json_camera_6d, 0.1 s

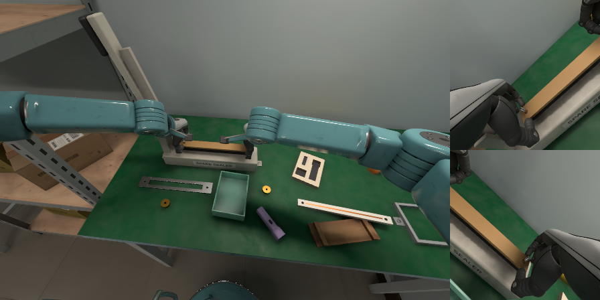R 78 -2 585, 0 66 75, 11 -75 66, 17, tips 17 23 106, 17 67 108, 6 43 75. L -145 -20 601, 0 66 75, -10 75 -66, 17, tips 17 -23 107, 17 -67 108, 6 -44 74. Base. Camera 513, 0 -66 -75
{"right": {"position": [0.078, -0.002, 0.585], "rotation": [-0.994, -0.080, 0.069, 0.106, -0.746, 0.657], "gripper": 0.017, "thumb": [0.017, 0.023, 0.106], "index": [0.017, 0.067, 0.108], "middle": [0.006, 0.043, 0.075]}, "left": {"position": [-0.145, -0.020, 0.601], "rotation": [0.995, 0.077, -0.070, -0.104, 0.747, -0.657], "gripper": 0.017, "thumb": [0.017, -0.023, 0.107], "index": [0.017, -0.067, 0.108], "middle": [0.006, -0.044, 0.074]}, "base": [0.000, 0.000, 0.000]}

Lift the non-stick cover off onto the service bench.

{"right": {"position": [0.078, -0.001, 0.585], "rotation": [-0.994, -0.079, 0.069, 0.105, -0.746, 0.658], "gripper": 0.013, "thumb": [0.018, 0.027, 0.106], "index": [0.017, 0.068, 0.108], "middle": [0.006, 0.043, 0.074]}, "left": {"position": [-0.146, -0.019, 0.601], "rotation": [0.995, 0.077, -0.070, -0.104, 0.747, -0.657], "gripper": 0.013, "thumb": [0.017, -0.026, 0.107], "index": [0.017, -0.066, 0.108], "middle": [0.006, -0.043, 0.074]}, "base": [0.000, 0.000, 0.000]}
